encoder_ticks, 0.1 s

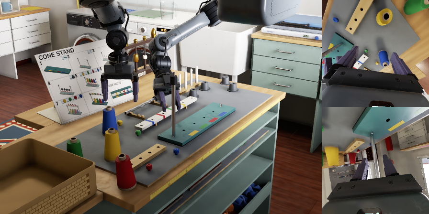R joints 53 7 -94 73 -57 24 12, 251 142 128, -63 56 -54, -66 -75 0, 44. L joints 91 63 -119 122 -66 -14 86, 349 309 196, 0 0 -100, 87 49 0, 94. Torso joints 608. Base. Camera -615 1397 742, 55 -75 -37, -81 -59 -1
2654,2123,976,2884,1398,2319,2189,44,3087,2763,700,3440,1297,1894,3026,94,608,0,0,2048

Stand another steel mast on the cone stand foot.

2768,2043,888,2796,1308,2378,2084,36,3087,2764,699,3441,1296,1894,3026,94,608,0,0,2048
